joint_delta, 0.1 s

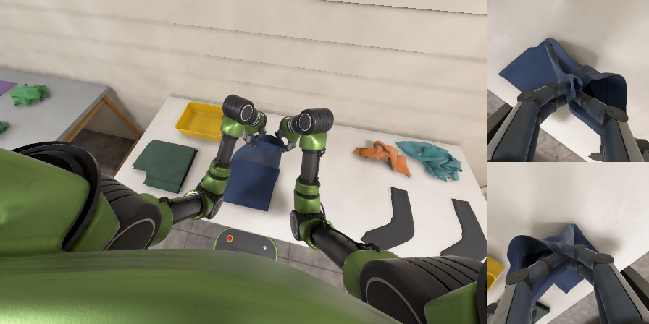R joints -15 17 122 20 -102 160, 521 -64 1026, 1 0 -100, -69 -72 -1, 0, tips 0 -14 143, 12 -1 144, -12 1 144. L joints -15 17 122 20 -101 160, 519 64 1026, 1 -1 -100, 70 -71 1, 0, tips 0 13 143, 12 -4 144, -12 -5 146. Torso joints 623. Base. Camera 98 15 1610, 47 11 -88, 22 -97 0

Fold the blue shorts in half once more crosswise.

R495475557515472504501t500511496i500494496m500493497 L495476557516471508501t500488495i500507497m500510496 B500500500
